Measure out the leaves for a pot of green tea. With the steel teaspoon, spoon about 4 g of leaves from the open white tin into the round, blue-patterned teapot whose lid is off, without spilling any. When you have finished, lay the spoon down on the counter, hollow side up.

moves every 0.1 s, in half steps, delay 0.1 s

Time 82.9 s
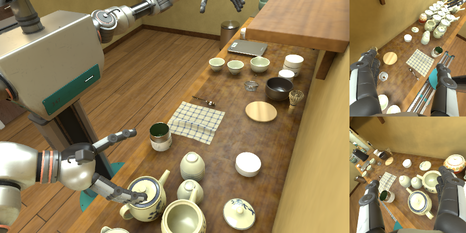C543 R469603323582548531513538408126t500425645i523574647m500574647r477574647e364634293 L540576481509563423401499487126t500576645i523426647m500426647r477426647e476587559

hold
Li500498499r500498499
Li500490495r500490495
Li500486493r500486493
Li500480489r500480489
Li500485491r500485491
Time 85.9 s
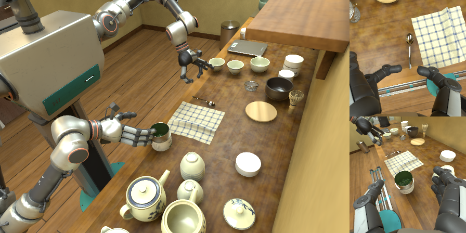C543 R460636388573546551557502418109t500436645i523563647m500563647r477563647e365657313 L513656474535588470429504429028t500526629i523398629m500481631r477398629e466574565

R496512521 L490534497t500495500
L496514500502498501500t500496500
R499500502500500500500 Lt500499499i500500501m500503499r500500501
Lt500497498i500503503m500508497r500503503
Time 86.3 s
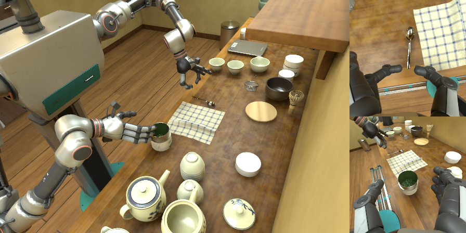C543 R459638391572546552558500419109t500436645i523563647m500563647r477563647e366658315 L511661474536589472432505427022t500522629i523398629m500482631r477398629e468578564

Lt500500499i500500501m500502499r500500501
L503506499504500504500t500499501i500499499m500497501r500499499
L504514497511498510500
L504522497516498517500
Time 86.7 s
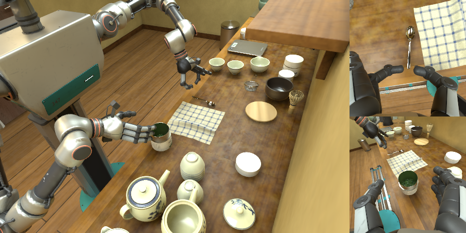C543 R459638391572546552558500419109t500436645i523563647m500563647r477563647e366658315 L512662474533591475432505427020t500521629i523399631m500483630r477399631e469583563

L504528497521498522500i500497497r500497497
L503530495522498522500
L501532494519498521500
L500530496514498516500
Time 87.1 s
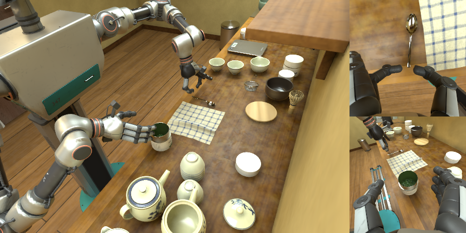C543 R459638391572546552558500419109t500436645i523563647m500563647r477563647e366658315 L512669473518598489432505427021t500520629i523400631m500481631r477400631e475601558

L499530497513498511500
L501528498510498507500
L501524498506500505500
L500516500
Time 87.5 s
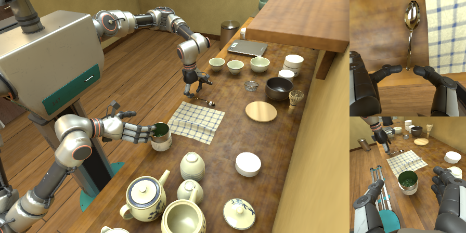C543 R459638391572546552558500419109t500436645i523563647m500563647r477563647e366658315 L512675473511599496432505427021t500520629i523400631m500481631r477400631e478609553

L500506500502500501500
hold
hold
hold
L500502500
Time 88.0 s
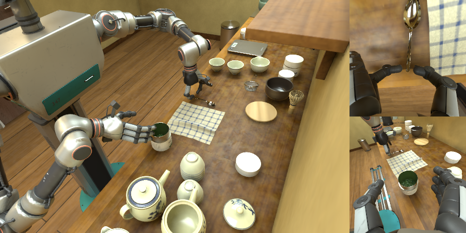C543 R459638391572546552558500419109t500436645i523563647m500563647r477563647e366658315 L512675473511599497432505427021t500520629i523400631m500481631r477400631e478610553

L503506499
L503508499
L500510500
L500512500
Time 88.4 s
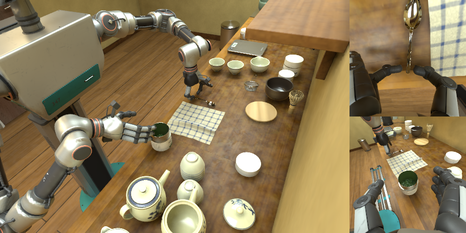C543 R459638391572546552558500419109t500436645i523563647m500563647r477563647e366658315 L512677473511599497432505427021t500520629i523400631m500481631r477400631e478610552

L500512500
L500512500
L498512499
L500512500
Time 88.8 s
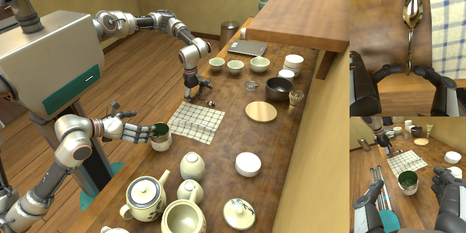C543 R459638391572546552558500419109t500436645i523563647m500563647r477563647e366658315 L512679473511599497432505427020t500519628i523400631m500481631r477400631e478611552

L502500501t500501501
hold
hold
hold
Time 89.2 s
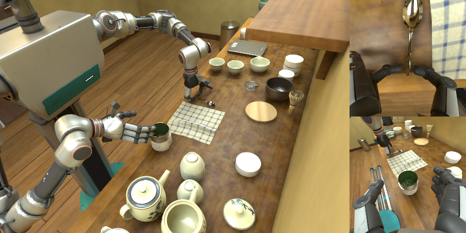C543 R459638391572546552558500419109t500436645i523563647m500563647r477563647e366658315 L512679473511599497432505427021t500520629i523400631m500481631r477400631e478611552

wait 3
L497500501t500501501
L496502503t500497501i500498498m500503500r500498498
L496502503t500495500m500505500
Lm500505500
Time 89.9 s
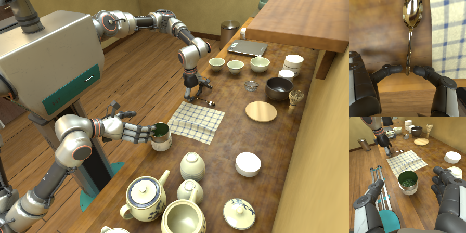C543 R459638391572546552558500419109t500436645i523563647m500563647r477563647e366658315 L512679473511599497432505427019t500519629i523400632m500483631r477400632e478611553

Lt500496500m500505500
Li500497497m500505500r500497497
Lt500497500m500505500
Lt500497500m500505500
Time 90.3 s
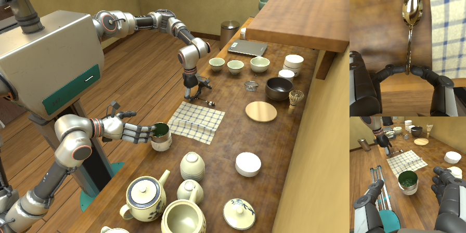C543 R459638391572546552558500419109t500436645i523563647m500563647r477563647e366658315 L512679473511599497432505427008t500515629i523401632m500489631r477401632e478611553

Lt500496500m500505500
Lt500496500m500505500
Lt500501500m500502499
Lt500499498i500498498m500505496r500498498
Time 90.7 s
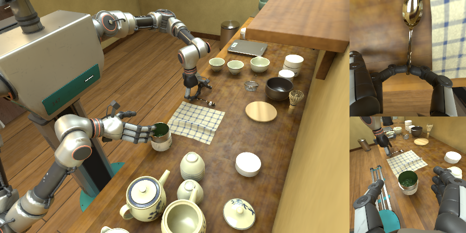C543 R459638391572546552558500419109t500436645i523563647m500563647r477563647e366658315 L512679473511599497432505427003t500512629i523401632m500492632r477401632e478611553

Lt500498497i500502502m500507495r500502502
Lt500497498i500505504m500506496r500505504
L500500500t500496498i500506505m500507496r500506505
Li500506504r500506505
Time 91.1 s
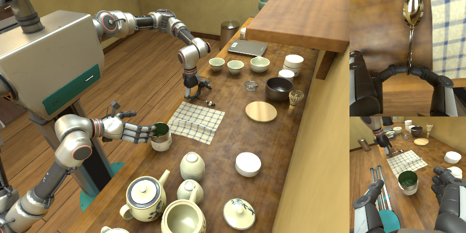C543 R459638391572546552558500419109t500436645i523563647m500563647r477563647e366658315 L512679473511599497432505427003t500513628i523405635m500492631r477404635e478611553

Li500505503r500506505
hold
hold
L499496497
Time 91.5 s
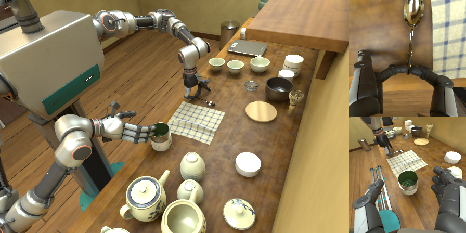C543 R459638391572546552558500419109t500436645i523563647m500563647r477563647e366658315 L512679473512599498432506427003t500513629i523413641m500492631r477407637e478611553

L499490497
L500486500
L500482500i500497498r500501501
L498476499
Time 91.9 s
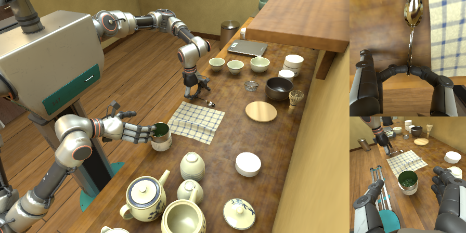C543 R459638391572546552558500419109t500436645i523563647m500563647r477563647e366658315 L512676473511599497432505427003t500513629i523415643m500493631r477412641e478609553

L495472497
L486466493
L478462487
L469458482
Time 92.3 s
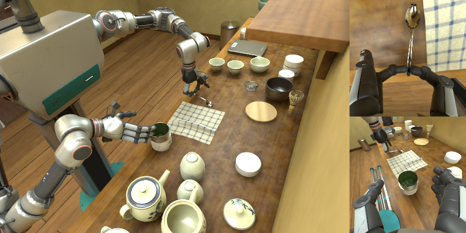C543 R459638391572546552558500419109t500436645i523563647m500563647r477563647e366658315 L509669472512599497432506427003t500513629i523416643m500493631r477411640e479608553

L462456477
L461460476
L463468479
L472480484
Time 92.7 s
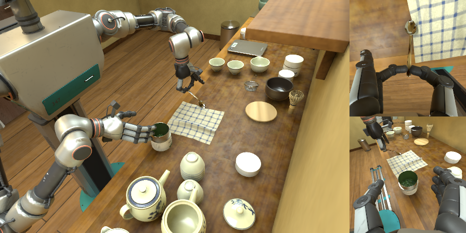C543 R459638391572546552558500419109t500436645i523563647m500563647r477563647e366658315 L500660467512599497432506427003t500513629i523416643m500493631r477411640e481609551

L480488490
L489494495
hold
hold
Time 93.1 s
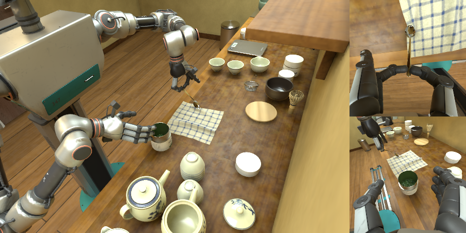C543 R459638391572546552558500419109t500436645i523563647m500563647r477563647e366658315 L498658465511599497432505427003t500513629i523416643m500493631r477411640e482610549

hold
hold
hold
hold
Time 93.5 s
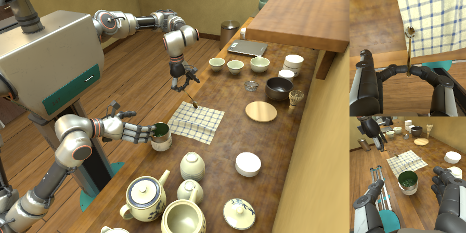C543 R459638391572546552558500419109t500436645i523563647m500563647r477563647e366658315 L498658465511599497432505427003t500513629i523416643m500493631r477411640e482610549

L515492501
L532486503501500498500
L544484502
L550484503501500498500
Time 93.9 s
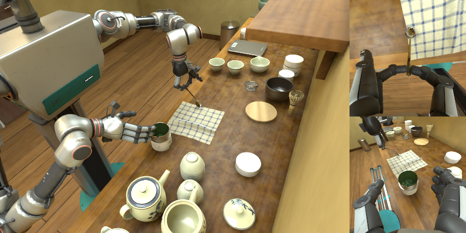C543 R459638391572546552558500419109t500436645i523563647m500563647r477563647e366658315 L504656466512599497432506427003t500513629i523416643m500493631r477411640e483610548

L552490504504500497500
L553498502
L553508502502500496500
L550516503
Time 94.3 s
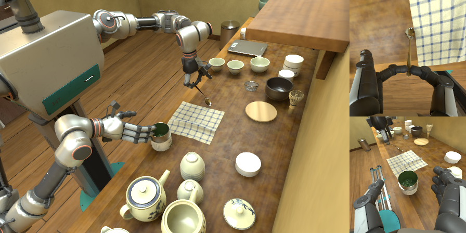C543 R459638391572546552558500419109t500436645i523563647m500563647r477563647e366658315 L515655466513599499432508427003t500513629i523415643m500493631r477411640e485611546

L535522506
L515528510501500498500
L495540515
L481552520
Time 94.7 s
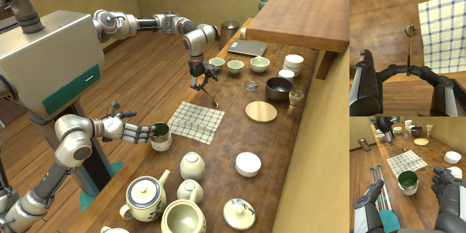C543 R459638391572546552558500419109t500436645i523563647m500563647r477563647e366658315 L519662468514599500432509427003t500513629i523415643m500493631r477411640e484612547

L478556518
L481552515
L487546512
L492538507
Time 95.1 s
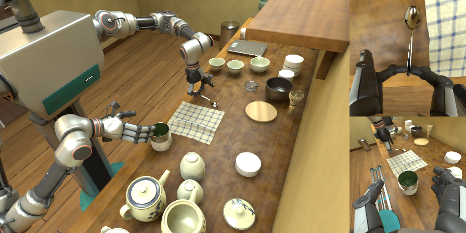C543 R459638391572546552558500419109t500436645i523563647m500563647r477563647e366658315 L515673472514599500432509427003t500513629i523415643m500493631r477411640e480612550

L496528504
L497518501
L497512501
L500508500i500497498m500504498
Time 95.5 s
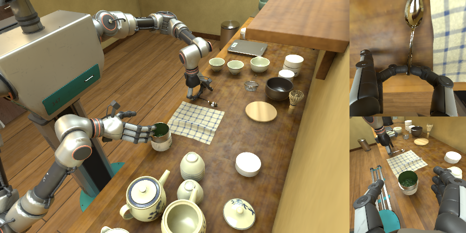C543 R459638391572546552558500419109t500436645i523563647m500563647r477563647e366658315 L515678472514599500432509427003t500513629i523415643m500493631r477411640e479612551

Lt500499499i500499499m500502499
Lt500501500i500499500m500499500
Lt500502500
Lt500503500i500498499m500497500
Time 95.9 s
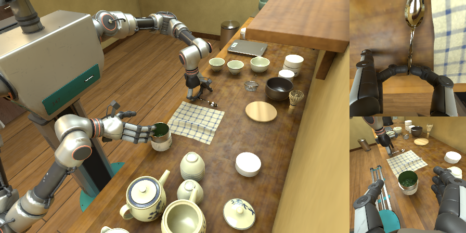C543 R459638391572546552558500419109t500436645i523563647m500563647r477563647e366658315 L515679472514599500433509427004t500514629i523416643m500492631r477411640e479613551

Lt500503500m500497500
Lt500506500i500495497m500492500r500497498
Lt500507500i500489492m500490500r500495496
Lt500504500i500491494r500488491
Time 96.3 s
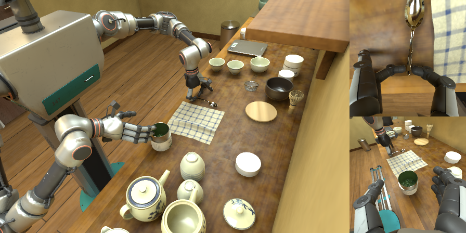C543 R459638391572546552558500419109t500436645i523563647m500563647r477563647e366658315 L515679472514599500432509427019t500520629i523410639m500483631r477409638e479613551

Li500489491r500492493
hold
Li500492493
Lr500497497
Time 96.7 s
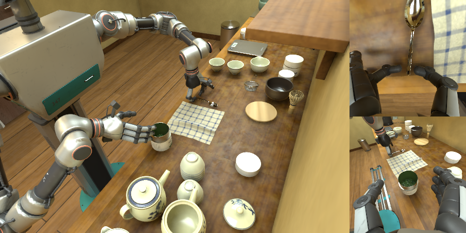C543 R459638391572546552558500419109t500436645i523563647m500563647r477563647e366658315 L515679472514599500432509427023t500521629i523400631m500481631r477405636e479613551

hold
hold
L497504501496500503500i500499499
L496506500493498505500
Lr500495496
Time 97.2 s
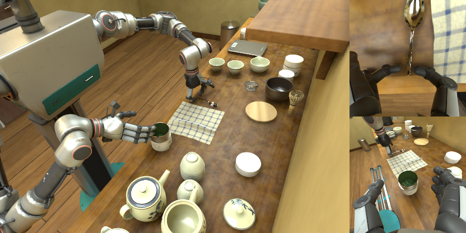C543 R459638391572546552558500419109t500436645i523563647m500563647r477563647e366658315 L514679472513599498433507427023t500521628i523398629m500480631r477406636e479612551

Lr500494495
Lr500494495
L500502500t500501501r500494495
hold
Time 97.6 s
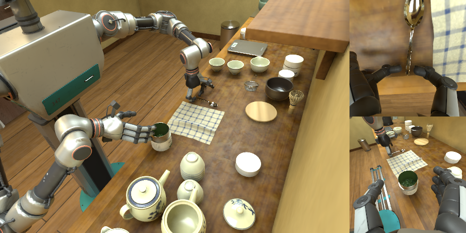C543 R459638391572546552558500419109t500436645i523563647m500563647r477563647e366658315 L514679472512599497433505426022t500521628i523398629m500480631r477401633e479612551

Lr500497497
Lt500498501m500503500
Lt500496501m500505500
Lm500505500
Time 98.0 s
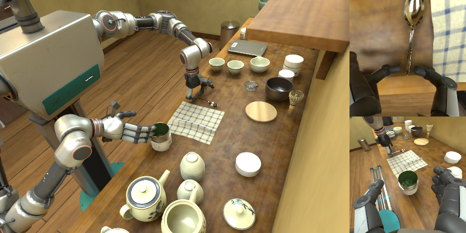C543 R459638391572546552558500419109t500436645i523563647m500563647r477563647e366658315 L514679472512599496433505426019t500519629i523398629m500483631r477400632e479612552

Lt500496500m500505500
L502504501t500497500m500505500
Lt500497500m500505500
Lt500497501m500505500
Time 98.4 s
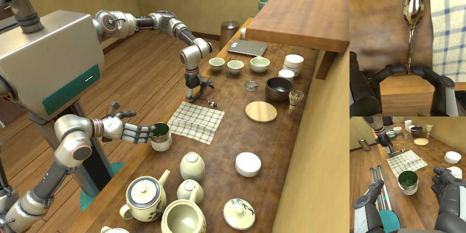C543 R459638391572546552558500419109t500436645i523563647m500563647r477563647e366658315 L514679472512599496433505426010t500516628i523398629m500488631r477400632e479612551

Lt500497501m500505500
Lt500497501m500505500
Lt500496500m500505499
Lt500500499m500502499
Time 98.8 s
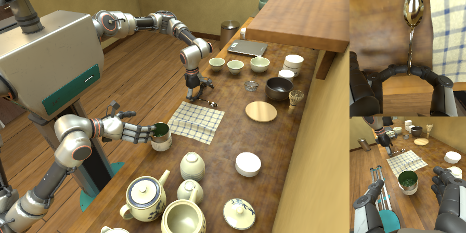C543 R459638391572545552558500419109t500436645i523563647m500563647r477563647e366658315 L514679472512599496433505426003t500513629i523398629m500492631r477400632e479612551

Lt500498498i500503503m500505496r500499499
L502502501t500497498i500506505m500507496r500503502
Li500506505m500506496r500506505
L500502500i500506505r500506505
Lt500496498i500506505m500506497r500505504
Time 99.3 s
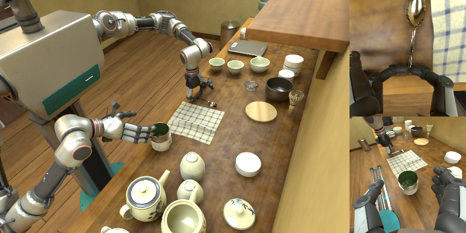C543 R459638391572546552558500419109t500436645i523563647m500563647r477563647e366658315 L514679472512599497433505426003t500514629i523403634m500493630r477404635e479612551

Li500507505r500506504
L500502500i500507505
L500496500i500507504
L498490499i500506504r500505503
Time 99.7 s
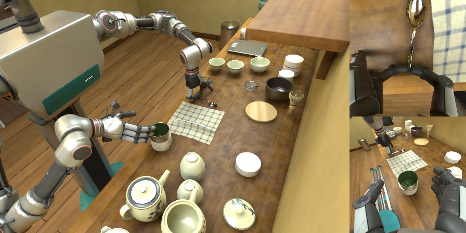C543 R459638391572546552558500419109t500436645i523563647m500563647r477563647e366658315 L514679472512599497433506426003t500514629i523410639m500493631r477407637e479612551

L499486497
L501484498i500504502
L500480500i500501500
L500478500
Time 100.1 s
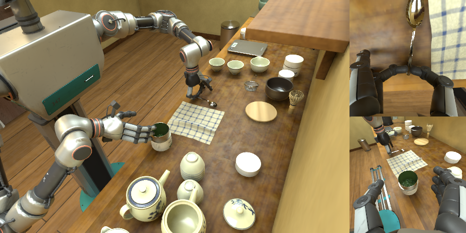C543 R459638391572546552558500419109t500436645i523563647m500563647r477563647e366658315 L514676472512599497433505426003t500514629i523417643m500493631r477416643e479610552

L500476500i500502501
L500476500i500504502
L500478500
L500480500
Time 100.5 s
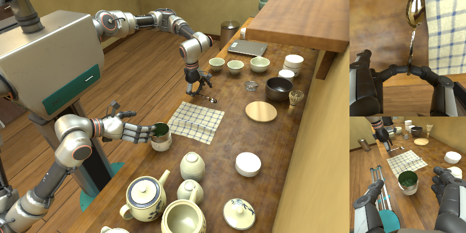C543 R459638391572546552558500419109t500436645i523563647m500563647r477563647e366658315 L514671472512599496433505426003t500514629i523419644m500493631r477416643e479609552

L500486500i500502501
hold
hold
hold
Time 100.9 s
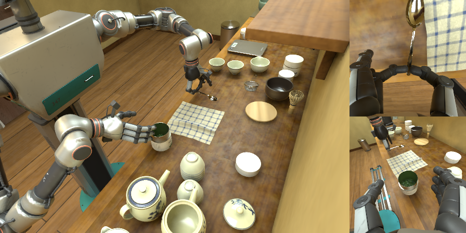C543 R459638391572546552558500419109t500436645i523563647m500563647r477563647e366658315 L514668472512599497433505426003t500514629i523421645m500493631r477416643e479608552

B500502497
B500508488
B500516476
L504502502 B500525464
B499533452
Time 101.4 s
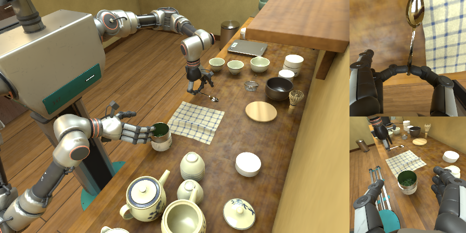C543 R459638390575545548554500416109t500436645i523563647m500563647r477563647e361658321 L518668469512599496429506429003t500514629i523421645m500493631r477416643e490608550

B497540442
B495545435
B493548429
B490551426
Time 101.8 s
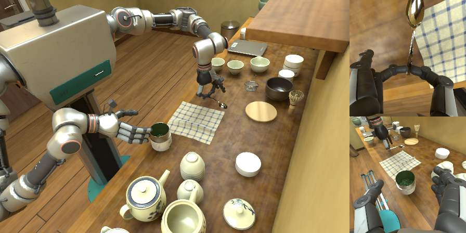C543 R457638391582546534538500408109t500436645i523563647m500563647r477563647e347658342 L530668458511599494418505443003t500514629i523421645m500493631r477416643e518608542

B486551424
B484550425
B482546428
B481541434
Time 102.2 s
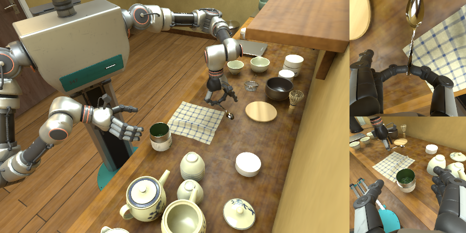C543 R452638396588546514516500401109t500436645i523563647m500563647r477563647e333658373 L538668444509599492407505464003t500514629i523421645m500493631r477416643e545608529

B482535442
B483529451
B486522461
B489514473
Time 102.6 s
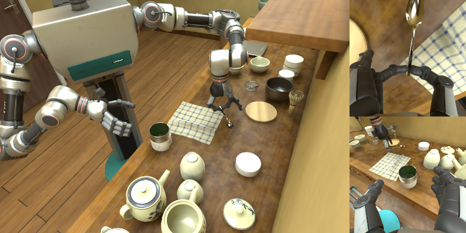C543 R446638401589546499499500400109t500436645i523563647m500563647r477563647e325658397 L538668434507599490402505480003t500514629i523421645m500493631r477416643e558608518

B494507485
hold
hold
hold
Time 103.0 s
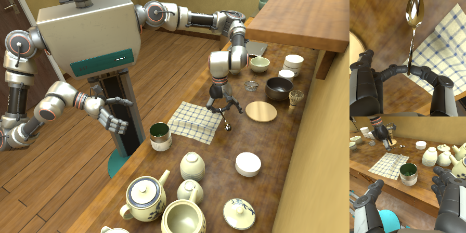C543 R444638402589546496495500400109t500436645i523563647m500563647r477563647e323658401 L538668432507599490402505484003t500514629i523421645m500493631r477416643e560608516

hold
hold
R512528499500500496500
R527560496499500488500
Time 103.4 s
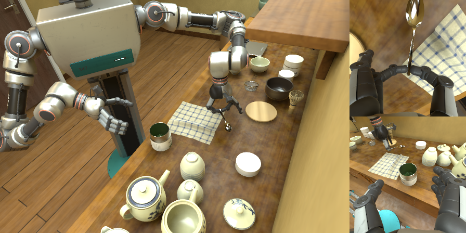C543 R445640402589545496495500400109t500436645i523563647m500563647r477563647e323659402 L538668432507599490402505483003t500514629i523421645m500493631r477416643e560608516

R536584496499500484500
R542594497499500479500
R545588496499500479500
R547574497498500481500
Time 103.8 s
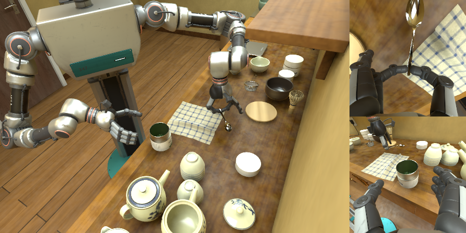C543 R453656401594534496496500400109t500436645i523563647m500563647r477563647e320665412 L538668432507599490402505483003t500514629i523421645m500493631r477416643e560608516

R547550497499500484500
R544530497499502488500
R546518498500502491500 Lt500495497i500501500m500505498
R545512500500500491500
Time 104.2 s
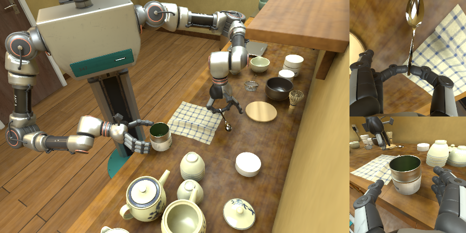C543 R463666401597524496496500400109t500436645i523563647m500563647r477563647e326667413 L538668432507599490402505483003t500514629i523421645m500493631r477416643e560608516

R537508498499500493500
R526506497500500496500e524506501
R513504500e513506504
R504502500e505502503
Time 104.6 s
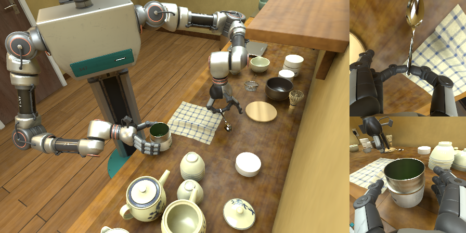C543 R470667400598520496496500400109t500436645i523563647m500563647r477563647e331668412 L538668432507599490402505483003t500513629i523422645m500493631r477416643e560608516

Re502500501
hold
Rt500504500i500498500m500498500r500498500
Rt500509500i500492500m500492500r500492500
Rt500512500i500489500m500489500r500489500
